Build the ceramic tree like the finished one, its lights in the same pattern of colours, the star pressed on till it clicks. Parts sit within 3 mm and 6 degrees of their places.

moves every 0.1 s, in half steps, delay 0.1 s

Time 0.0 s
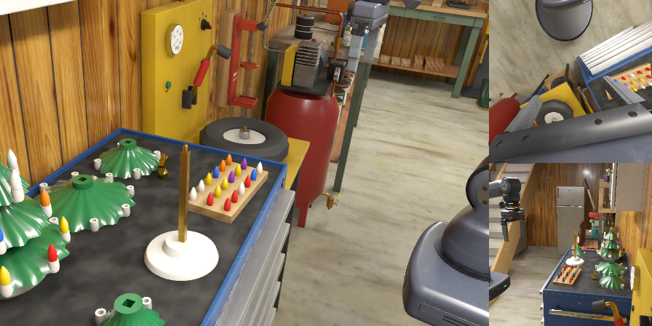C527 R569565499500600500451500413110e635512447

hold
B501504500
B505514500
B509529500
B513542500
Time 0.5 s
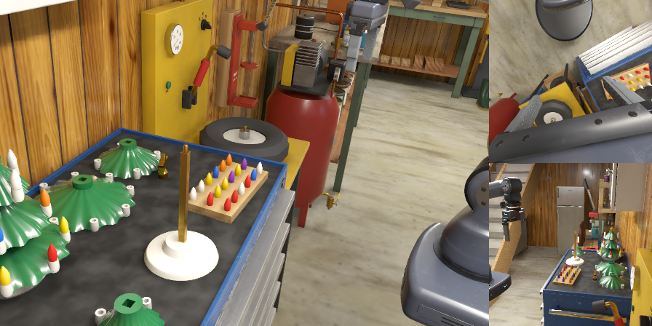C527 R565565496500600500451500413110e630512442

B516551501
R498500498 B518555501
B518556500
B517553500
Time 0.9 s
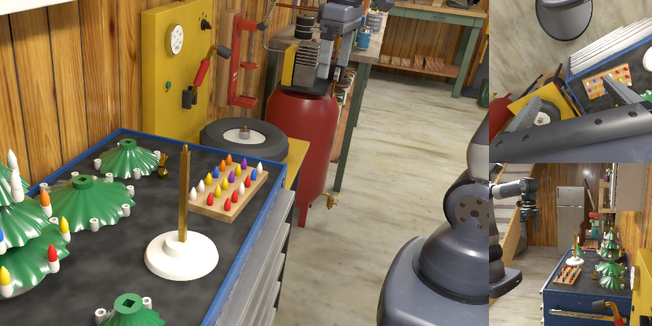C527 R547565479500600500451500413110e612512426

B515547501
B512537501
B508524500
B503510500
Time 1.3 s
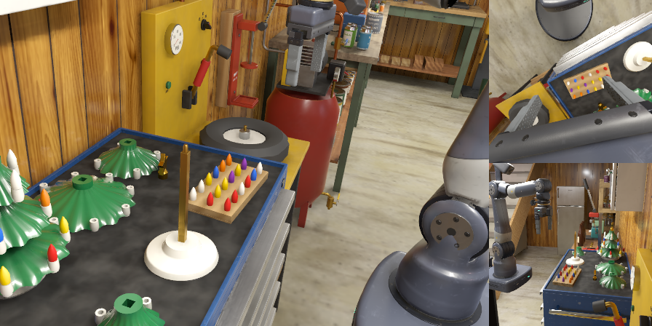C527 R533565466500600500451500413110e599512414

hold
hold
hold
hold
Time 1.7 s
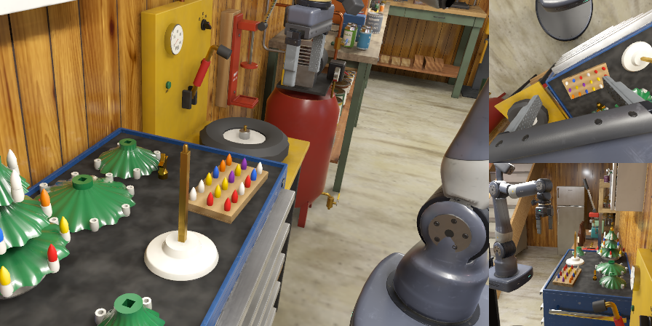C527 R534565467500600500451500413110e599512414

hold
hold
R493500491500498500500
R481500478500496500492
R461500459500496500500
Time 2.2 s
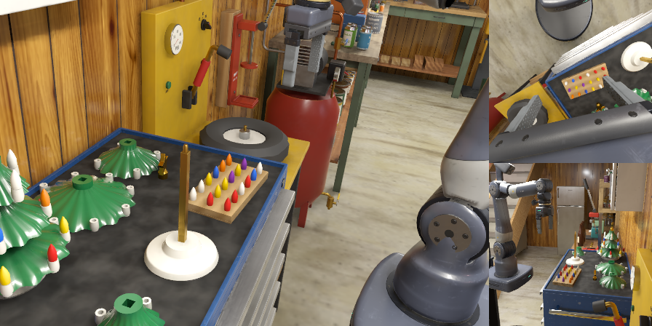C527 R532565465500600500452500412108e599512414

R442500439500494500491
R428500424500494500500
R419502413498494500492
R416504410498494500500
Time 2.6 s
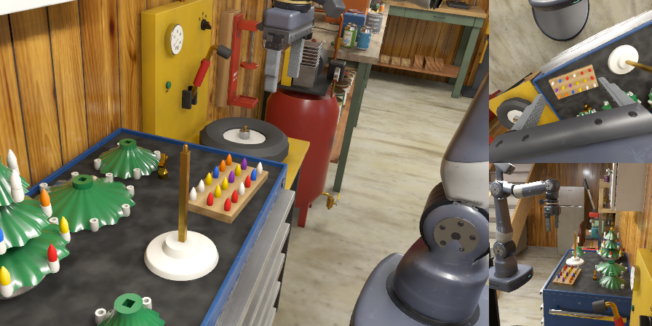C527 R519565451501600501455501410090e594512416

R417504412500494502494
R414504410500494502500
R417508412498494502500
R423512419
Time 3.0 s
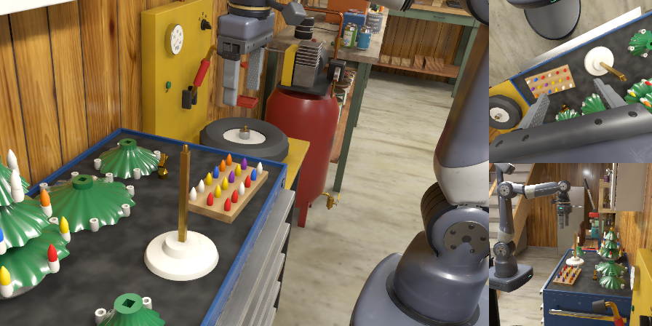C527 R501566432500600501460501409081e581514416

R435512431498498500500
R453510449
R472506469
R488502487
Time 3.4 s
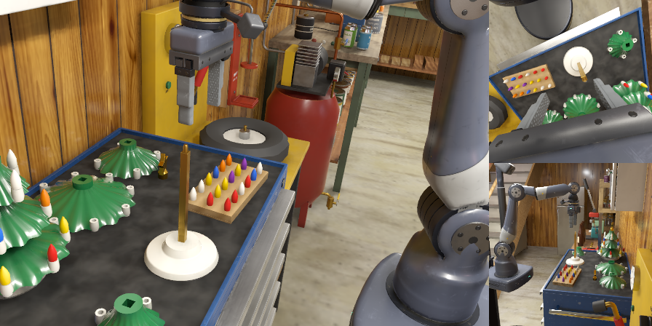C527 R488569418501600500461501408081e571516415

R498500498
hold
hold
hold
hold
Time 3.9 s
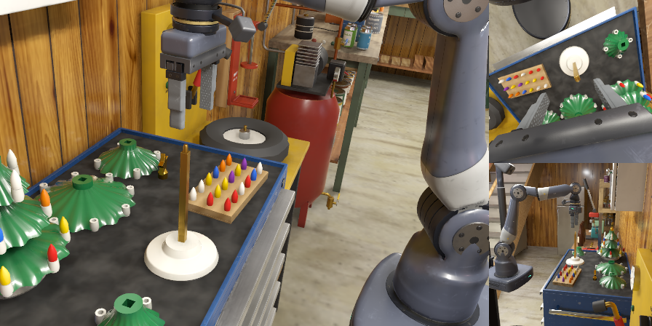C527 R487569417500600500461500408081e571516415

R504498503
hold
hold
hold
R499500504503500506500
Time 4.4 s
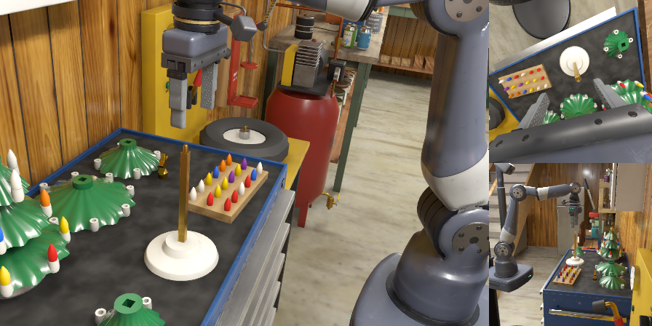C527 R487569418500600500461500408081e571516415

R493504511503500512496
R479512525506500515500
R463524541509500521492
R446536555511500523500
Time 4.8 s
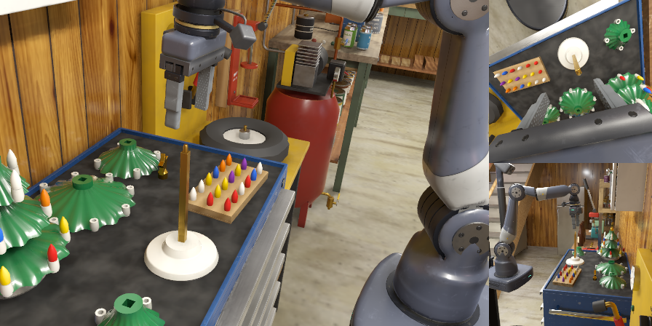C527 R483571421491600504461500408081e573516415

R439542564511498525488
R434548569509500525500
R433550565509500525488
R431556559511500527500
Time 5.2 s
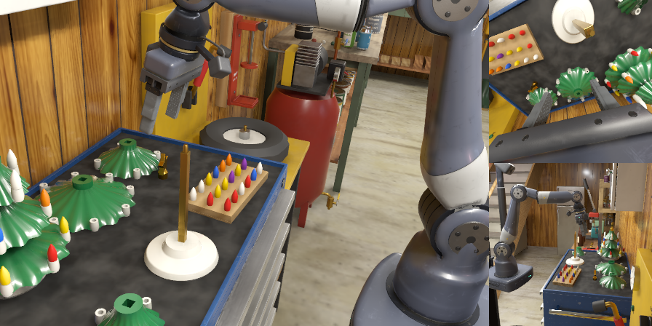C527 R470581435474596511461500408065e570517417

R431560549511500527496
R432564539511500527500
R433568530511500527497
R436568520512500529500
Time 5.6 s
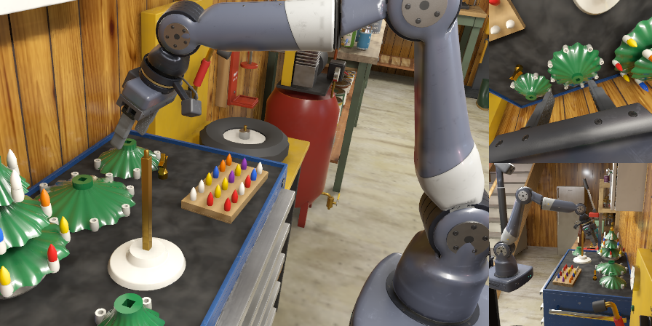C527 R453596445455587519461500408058e560521420

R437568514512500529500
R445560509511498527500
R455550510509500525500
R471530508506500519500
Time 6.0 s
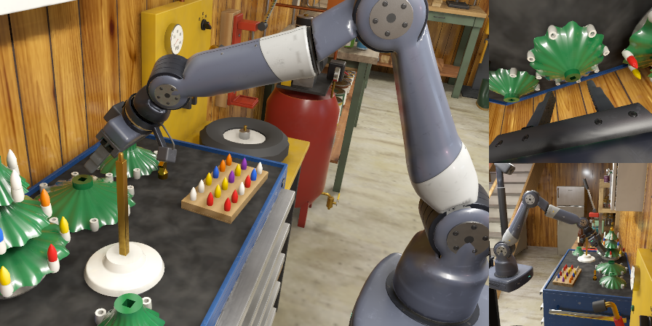C527 R442608447441576525462500408058e553525421

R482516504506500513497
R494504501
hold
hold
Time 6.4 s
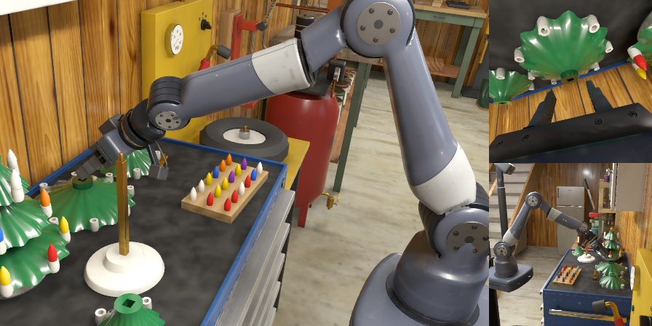C527 R438611448435571527462500408055e549527421

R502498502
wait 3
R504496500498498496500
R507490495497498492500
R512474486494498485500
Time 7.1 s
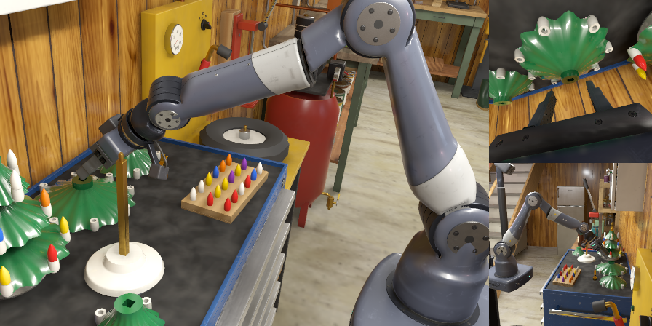C527 R439611448435572527462500407055e549527421

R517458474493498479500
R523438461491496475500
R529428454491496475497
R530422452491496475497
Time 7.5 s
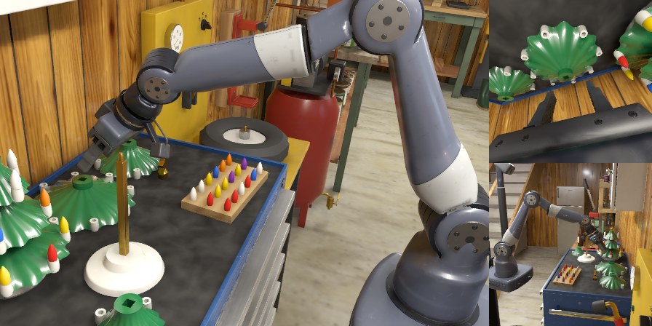C527 R442601442448583521464501407055e553525419

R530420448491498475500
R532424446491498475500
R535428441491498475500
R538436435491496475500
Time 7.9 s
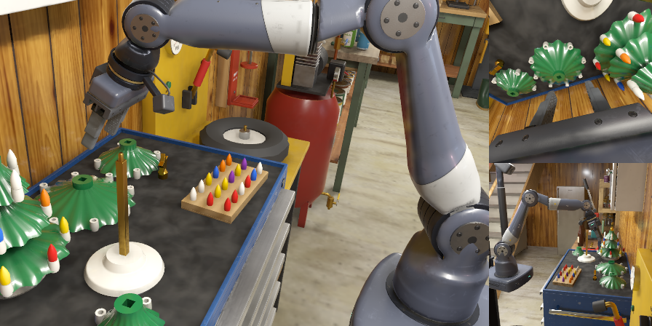C527 R449585430464592514466501406052e554524416

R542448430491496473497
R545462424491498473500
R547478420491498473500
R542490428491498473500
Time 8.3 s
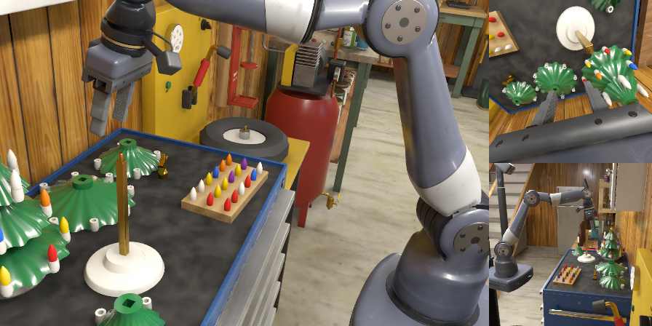C527 R456575416479598508469501405049e552525413

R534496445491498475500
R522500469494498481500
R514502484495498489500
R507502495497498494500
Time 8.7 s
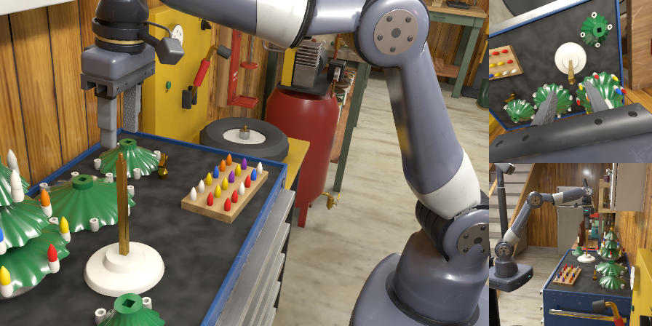C527 R463574403498600501471501404049e547528409

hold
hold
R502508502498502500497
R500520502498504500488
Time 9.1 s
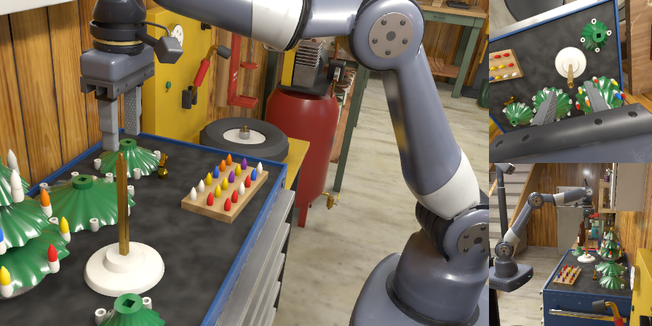C527 R463574403499600500471500404049e547528409

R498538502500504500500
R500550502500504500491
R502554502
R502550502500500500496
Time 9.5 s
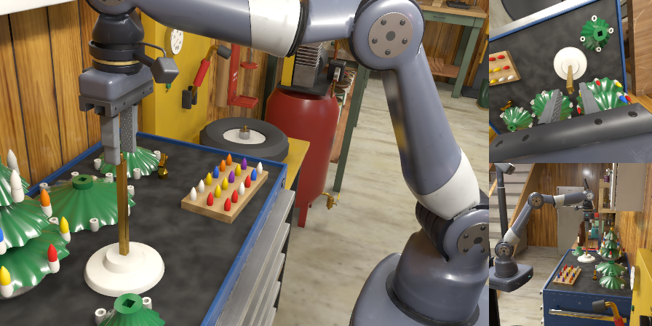C527 R463582403500600500469500405030e547528410

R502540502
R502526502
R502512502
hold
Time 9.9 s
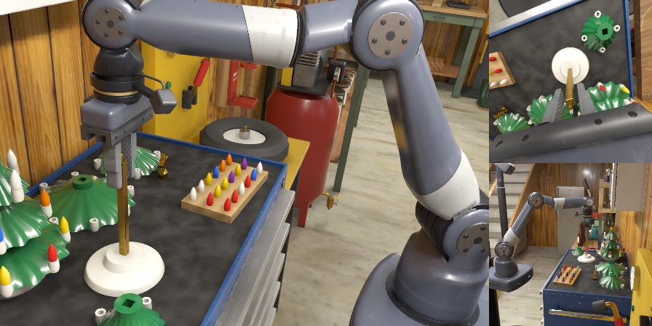C527 R463591403500600500469500405026e547528410

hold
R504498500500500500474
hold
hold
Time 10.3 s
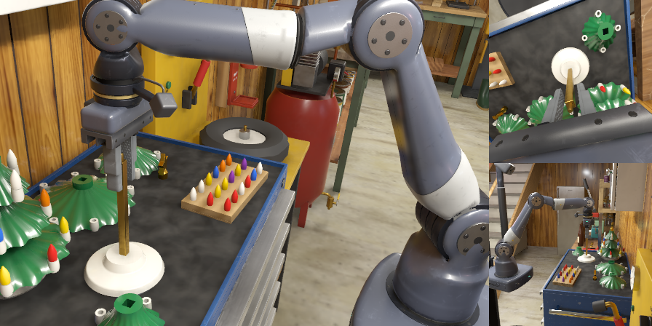C527 R463592403500600500469500405019e547528409

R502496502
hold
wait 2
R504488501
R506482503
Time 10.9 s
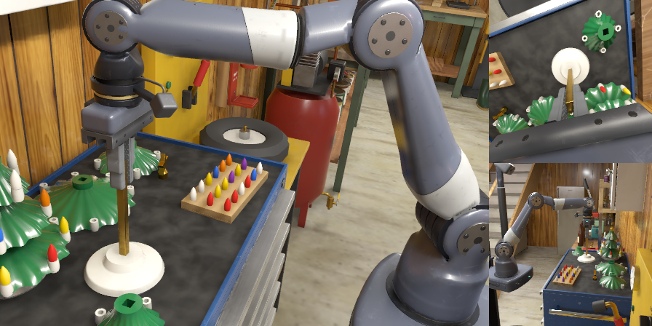C527 R463592403500600500469500405012e547528410

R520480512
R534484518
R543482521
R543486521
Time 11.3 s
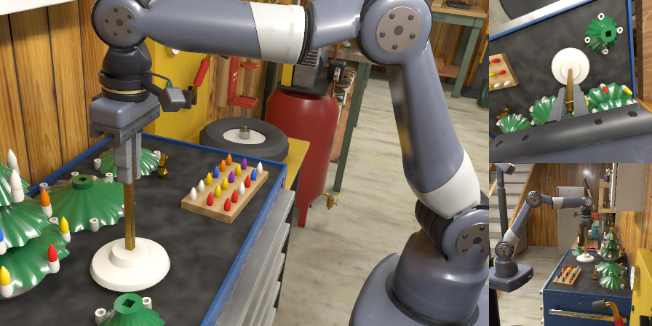C527 R466590405500600500469500405012e551526410

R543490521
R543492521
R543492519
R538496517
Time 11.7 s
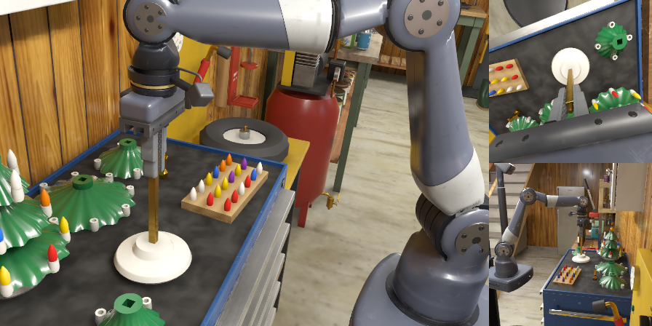C527 R476589410500600500469500405012e561520413

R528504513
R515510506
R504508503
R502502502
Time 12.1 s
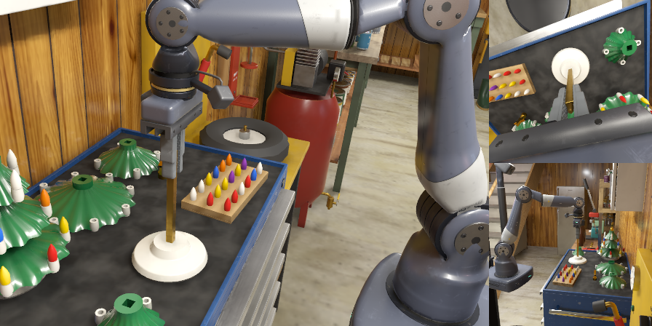C527 R480592412500600500469500405012e564519413

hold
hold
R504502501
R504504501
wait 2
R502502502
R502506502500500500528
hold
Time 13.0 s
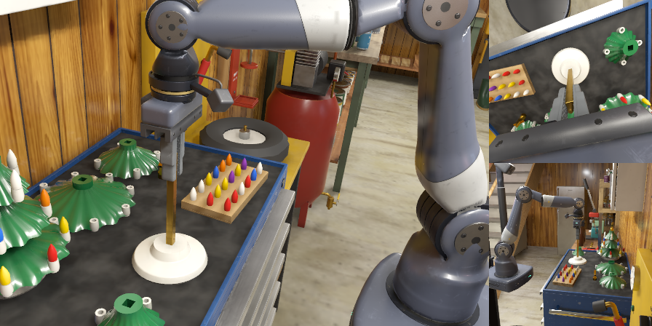C527 R480592412500600500469500405012e564519413

hold
hold
hold
hold
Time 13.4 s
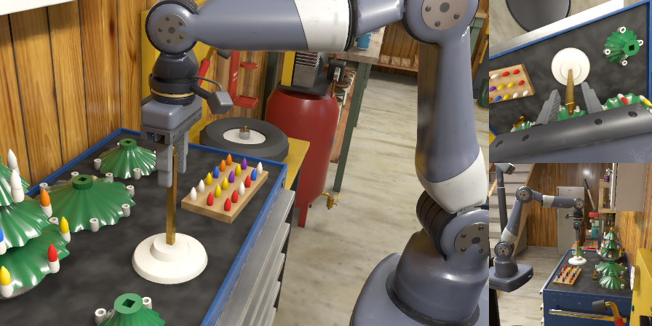C527 R480593412500600500469500405040e563519413

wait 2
R504486501
R504468501
R502440502
R500420504500500504500
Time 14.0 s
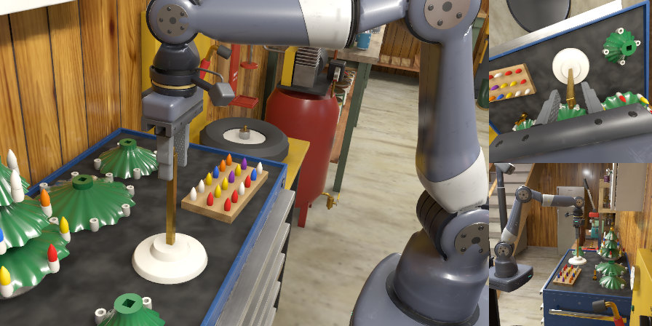C527 R480586412500600500469500405040e564519413

R490422519504502514500
R478440537509504525504
R465472559512504533500
R457500576512502533500
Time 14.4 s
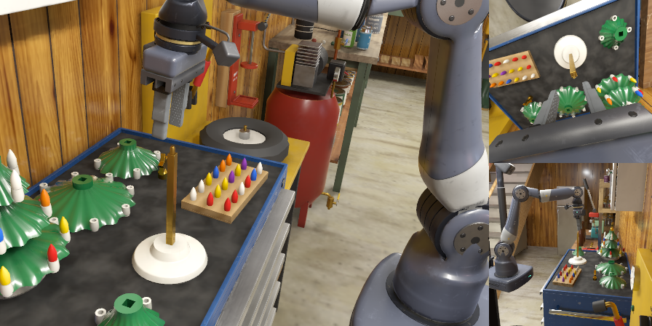C527 R477574417487599505467500406044e568517414

R450524585512502531500
R448536583512504531505
R445546577512504531500
R444554567510502531503
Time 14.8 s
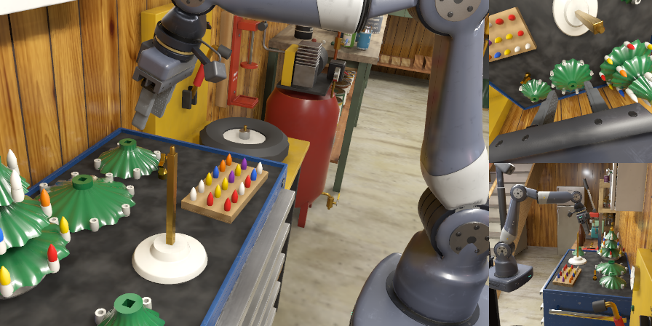C527 R464581436463592515465500406049e569517417

R442566554510502529500
R439576542511504527503
R439582526509504525500
R439586516509502525500
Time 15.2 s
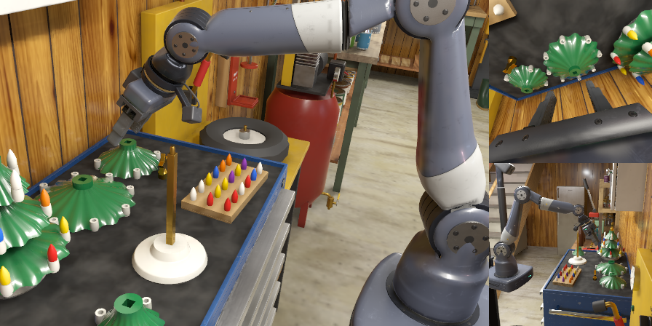C527 R451596445446581522463500407055e561520420

R445578511509502523500
R451566510506502519500
R463546511504500514500
R479526507503500510500
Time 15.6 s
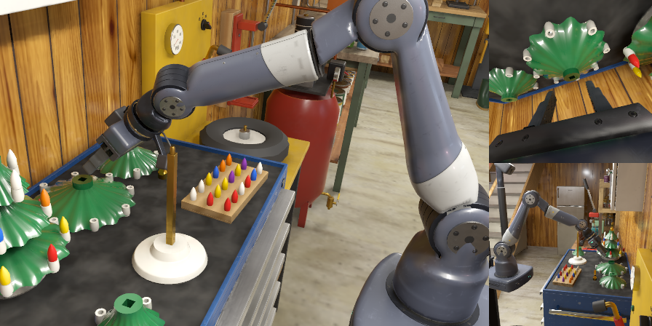C527 R440610448436572526462499408055e551526421

R492510503
R500502500
hold
hold
R496506502
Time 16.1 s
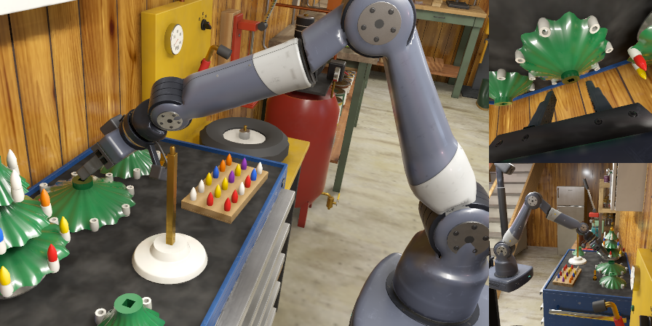C527 R439612448435571527461499408055e549527421

R489514505
R477526509
R471532510
R475530509
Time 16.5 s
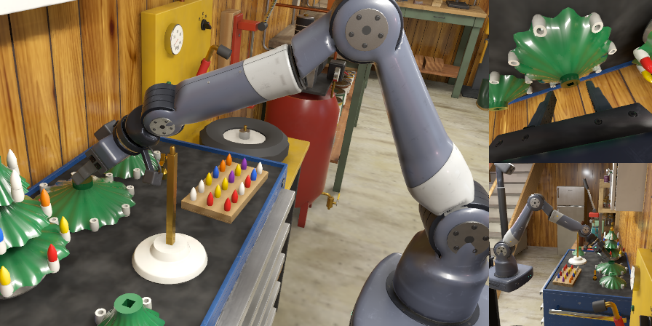C527 R434617450435571527461500408055e544531422

R483520508
hold
hold
hold
